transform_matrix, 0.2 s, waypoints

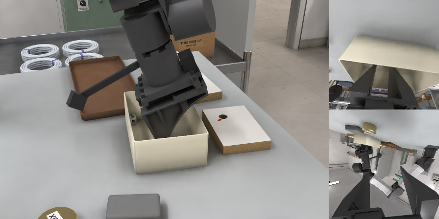R 193 -91 125, 48 84 -26, -85 37 -37, 75. L 455 132 28, 33 -2 -94, 3 100 -1, 30. Camera 387 -381 363, 13 86 -49, 99 -16 -1
right matrix: 0.217 -0.851 0.478 0.193 -0.402 0.368 0.838 -0.091 -0.890 -0.374 -0.262 0.125; gripper: 0.075
left matrix: -0.942 0.030 0.334 0.455 0.026 1.000 -0.017 0.132 -0.334 -0.007 -0.942 0.028; gripper: 0.030

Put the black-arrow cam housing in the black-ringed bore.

right matrix: 0.216 -0.851 0.478 0.193 -0.402 0.369 0.838 -0.091 -0.890 -0.374 -0.262 0.125
left matrix: -0.913 0.250 0.324 0.454 0.234 0.968 -0.086 0.133 -0.335 -0.003 -0.942 0.025
